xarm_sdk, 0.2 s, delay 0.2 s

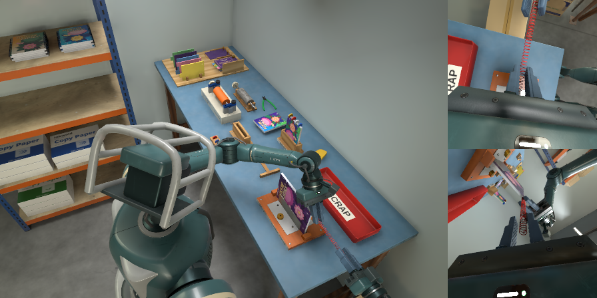R 537 -161 983, -2 100 1, -88 -2 48, 21. L 532 -32 993, 1 -53 -85, -100 -3 0, 11. Base. Camera 14 -433 1898, 28 65 -71, 92 -39 0
right.set_servo_cartesian([537.5, -161.2, 982.8, 89.2, 61.3, -179.4])
right.set_gripper_position(160)
left.set_servo_cartesian([532.2, -32.4, 993.0, -179.9, -31.8, -88.6])
left.set_gripper_position(89)
base.move(0.0, 0.0, 0.0)

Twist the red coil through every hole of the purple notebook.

right.set_servo_cartesian([537.6, -161.3, 982.8, -89.5, 63.3, 1.5])
left.set_servo_cartesian([532.3, -32.2, 992.8, -180.0, -32.0, -88.6])
left.set_gripper_position(70)
base.move(0.1, 0.2, 0.0)
